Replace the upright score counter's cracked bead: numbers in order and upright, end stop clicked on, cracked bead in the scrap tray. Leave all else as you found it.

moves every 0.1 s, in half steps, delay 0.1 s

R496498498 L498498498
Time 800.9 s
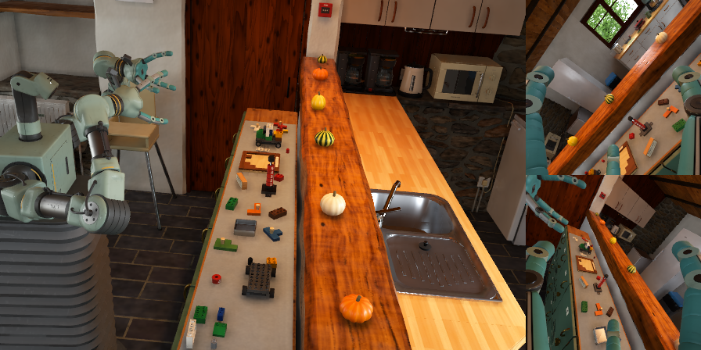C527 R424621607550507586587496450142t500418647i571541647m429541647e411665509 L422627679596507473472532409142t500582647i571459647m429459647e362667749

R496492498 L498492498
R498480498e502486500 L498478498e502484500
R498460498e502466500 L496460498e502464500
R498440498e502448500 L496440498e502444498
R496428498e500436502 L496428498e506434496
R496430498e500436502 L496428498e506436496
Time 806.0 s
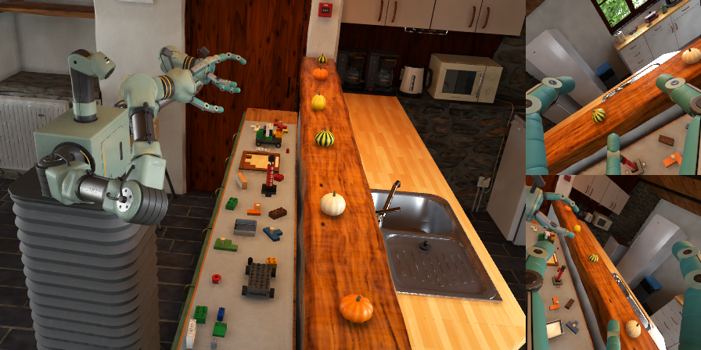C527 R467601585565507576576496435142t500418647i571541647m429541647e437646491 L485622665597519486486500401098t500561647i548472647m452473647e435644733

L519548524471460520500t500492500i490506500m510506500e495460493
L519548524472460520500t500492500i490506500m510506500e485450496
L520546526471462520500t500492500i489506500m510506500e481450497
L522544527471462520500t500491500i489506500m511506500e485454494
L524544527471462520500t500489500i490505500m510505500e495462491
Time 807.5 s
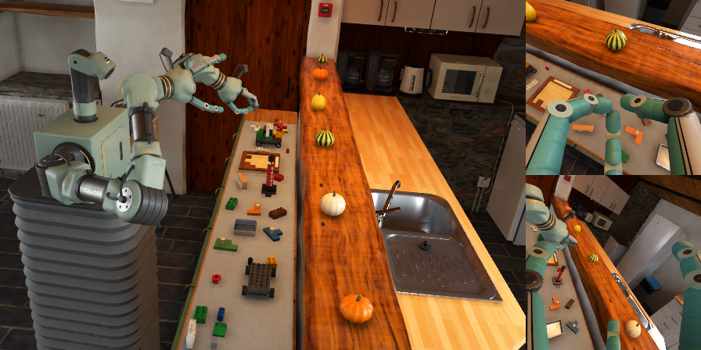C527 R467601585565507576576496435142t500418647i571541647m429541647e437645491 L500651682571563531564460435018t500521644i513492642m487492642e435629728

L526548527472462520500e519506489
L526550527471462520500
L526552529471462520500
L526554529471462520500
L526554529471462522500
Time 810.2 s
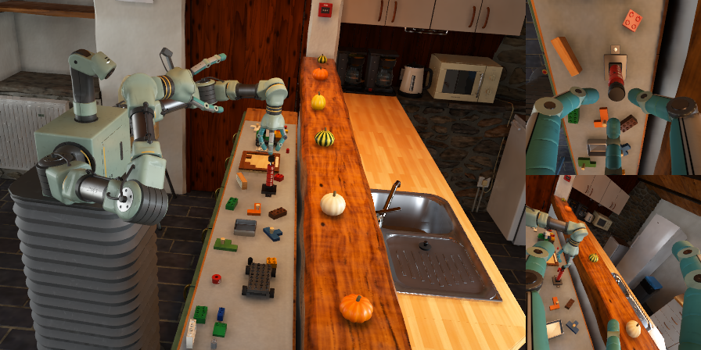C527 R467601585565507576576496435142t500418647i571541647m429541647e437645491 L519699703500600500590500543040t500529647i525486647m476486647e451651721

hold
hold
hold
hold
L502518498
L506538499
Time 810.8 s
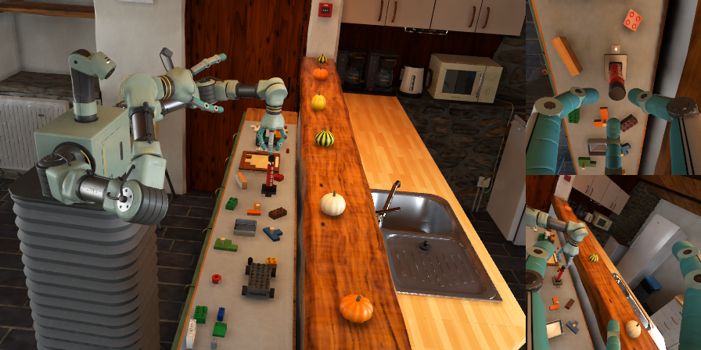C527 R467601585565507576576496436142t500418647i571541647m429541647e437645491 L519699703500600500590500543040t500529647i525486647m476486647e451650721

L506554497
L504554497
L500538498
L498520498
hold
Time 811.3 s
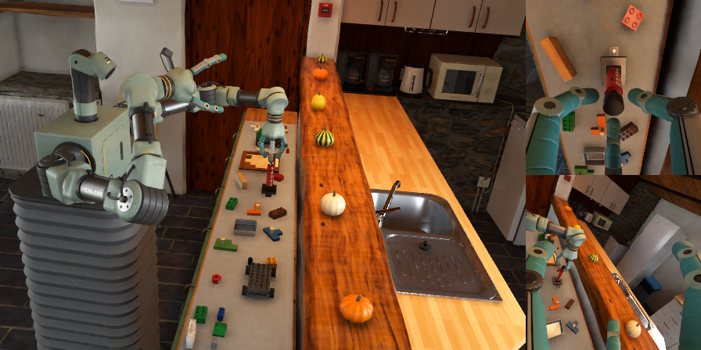C527 R467601585565507576576496435142t500418647i571541647m429541647e437645491 L520708703500600500590500543040t500529647i525486647m476486647e452655721

hold
hold
hold
L498498500t500496500i496502500m504502500
L500498500t500488500i490506500m510506500
Lt500490497i488507495m512507495
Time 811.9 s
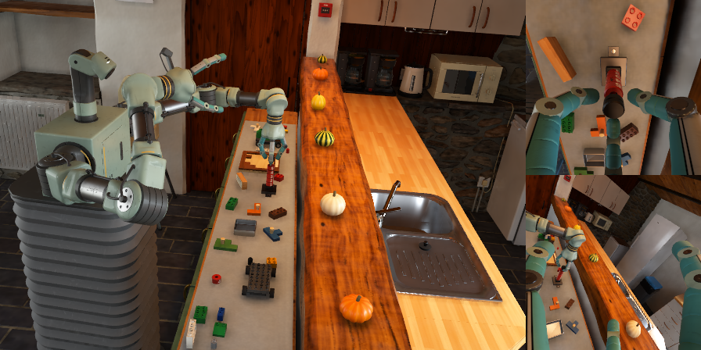C527 R467601585565507576576496436142t500418647i571541647m429541647e437645491 L520709703500600500590500543032t500524647i521488647m479488647e452656721

Lt500498500i498501500m502501500
Lt500498499i497502499m504502499
Lt500482492i478512487m522513487
Lt500468481i463521470m538522469
Lt500465474i458524458m543524457
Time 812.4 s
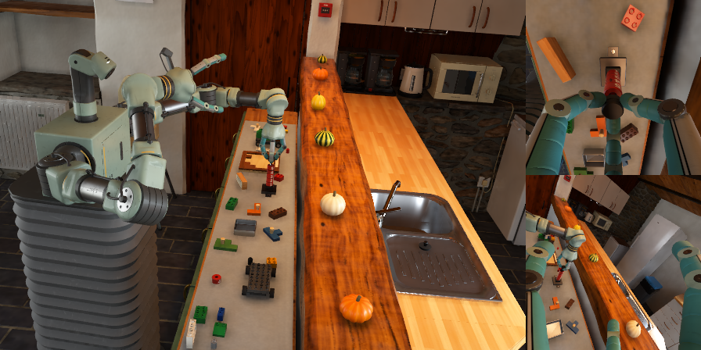C527 R467601585565507576576496435142t500418647i571541647m429541647e437645491 L520709703500600500590500543019t500516645i516491645m484492645e452656721

Lt500466475i459524459m542523458
Lt500468477i460523461m541521461
Lt500470478i461523462m540521462
Li461523463m540520463
L495486497
L495478497
L495472497
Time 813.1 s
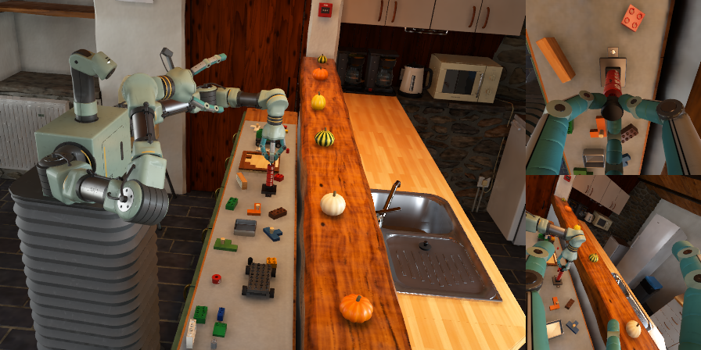C527 R467601586565507576576496436142t500418647i571541647m429541647e437645491 L521709703499600500590501543017t500515644i515491645m484492645e452656721

L495464497
L496470499i461524462m541521462
L498472498t500469478i460524460m542521460
L498472500
L498474498
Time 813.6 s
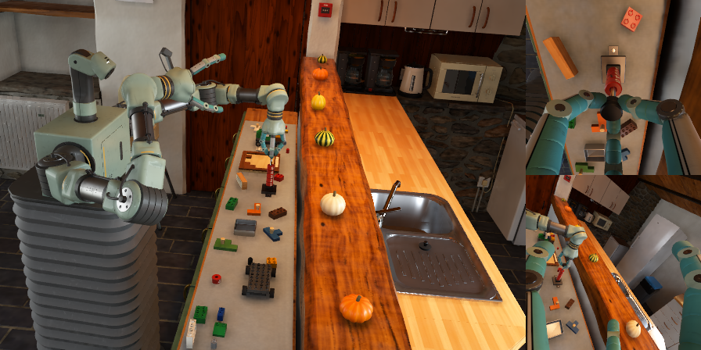C527 R467601585565507576576496435142t500418647i571541647m429541647e437645491 L520703703500600500590500543017t500515644i515491645m485491645e452653720

L498478498
hold
Lt500470478i460523461
hold
hold
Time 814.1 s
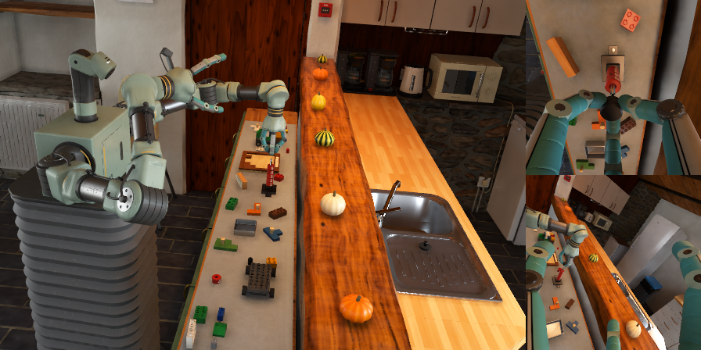C527 R467601585565507576576496436142t500418647i571541647m429541647e437645491 L520701703500600500590500543017t500515644i516492645m485491645e452651720

L494502515
L491510536
L485532563i459522460
L481554583
L479578596
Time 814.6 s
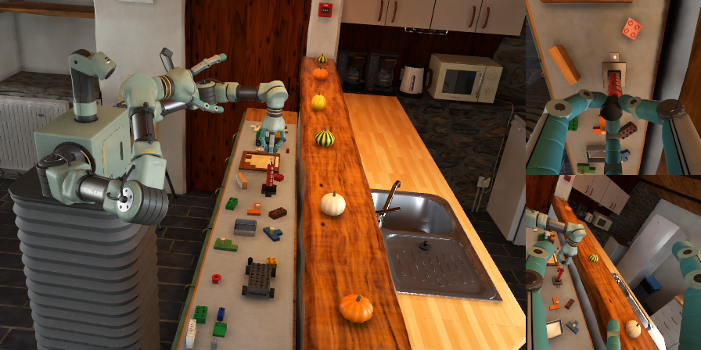C527 R467601585565507576576496436142t500418647i571541647m429541647e437645491 L519705710500600500590500543017t500515644i516492645m485491645e450653723

L479594598
L480606592500500498500
L483612583
L485614565
L489608548
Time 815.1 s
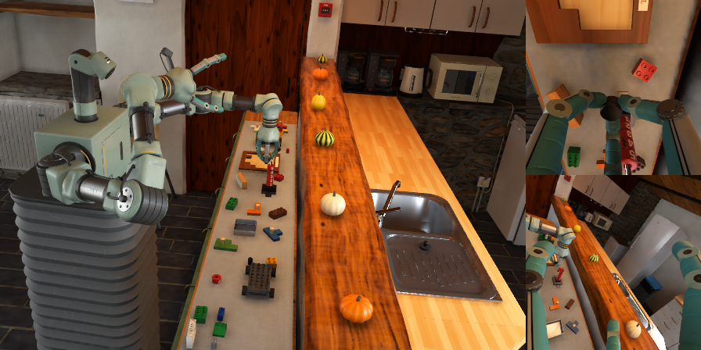C527 R467601586565507576576496436142t500418647i571541647m429541647e437645491 L516725728500600500590500543017t500515644i516491645m485491645e445663727

L490590530
L494570515
L495552505
L496540501t500470479i458521460
L496526499
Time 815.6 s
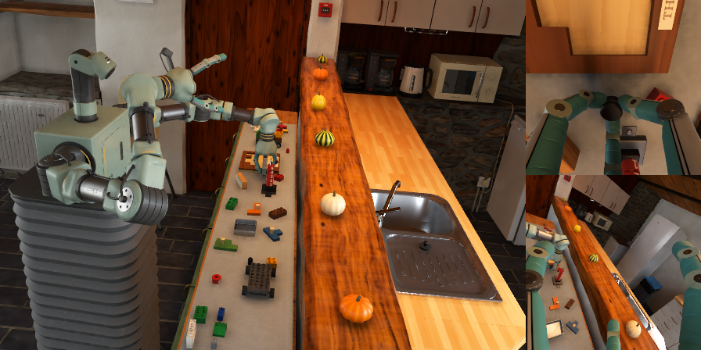C527 R467601585565507576576496436142t500418647i571541647m429541647e437645491 L516740732500600500590500543017t500514644i516491645m485491645e445670727

hold
hold
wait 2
Lt500477486i466518473m534517473
L497498496t500492496i487507493m514506493
Lt500501500i500500501m500500501
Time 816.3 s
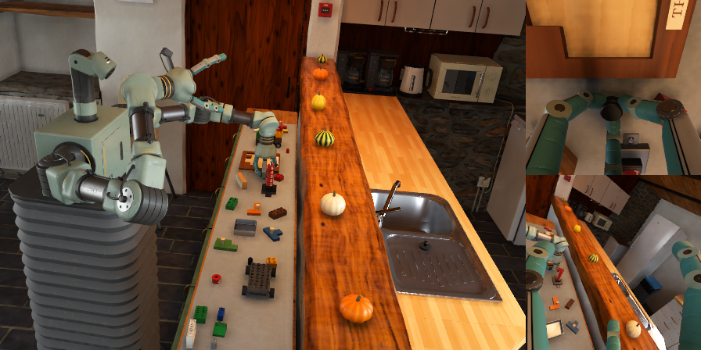C527 R467601585565507576576496435142t500418647i571541647m429541647e437645491 L516742732501600500590500543017t500515644i515491645m485491645e445671727

Lt500502500i501499500m499499500
Lt500503500i501498500m498499500
Lt500503499i502498499m497499499
Lt500508501i505497500m494497500
Lt500507502i506497500m494497500
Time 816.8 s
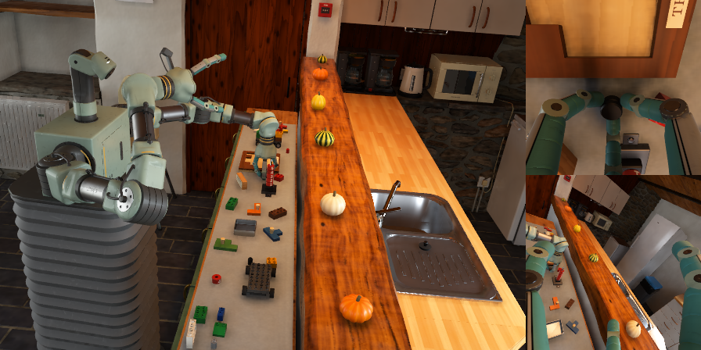C527 R467601585565507576576496435142t500418647i571541647m429541647e437645491 L516742732500600500590500543026t500519644i519489646m481489646e445671727

Lt500506502i504498501
Li503499501m498498501
Lt500502501m499499501
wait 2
Li502499501
L498494498
L498474498
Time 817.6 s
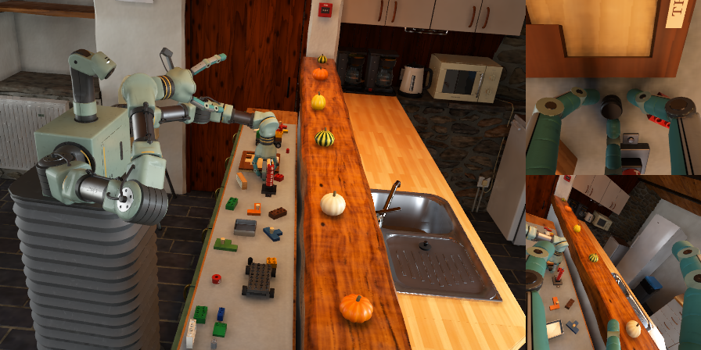C527 R467601585565507576576496435142t500418647i571541647m429541647e437645491 L516742732500600500590500543039t500527647i524486647m476486647e445671727

L497450496
L499412490i500500499
L499384478i499500500
L502366459
L504362441
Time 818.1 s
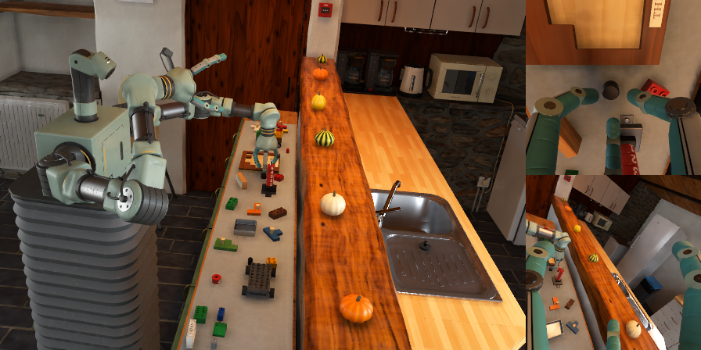C527 R467601586565507576576496436142t500418647i571541647m429541647e437645491 L516727729501600500590499543039t500527647i524486647m476486647e445664728

L509368422
L511378408
L514398397
L514422395
L511456408
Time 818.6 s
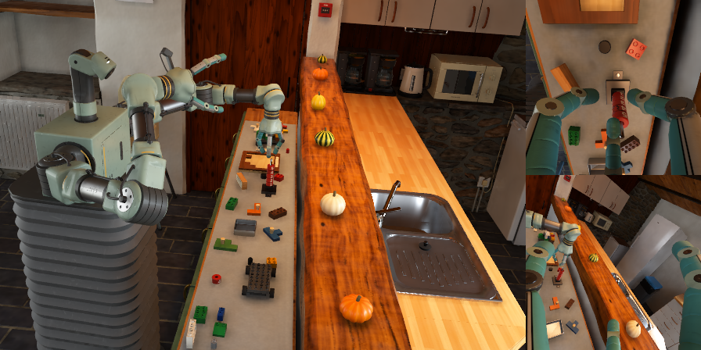C527 R467601585565507576576496435142t500418647i571541647m429541647e437645491 L519706713501600500590499543039t500527647i524486647m476486647e449654724

L508492426
L503528451
L500558472
L498572486
L497572494
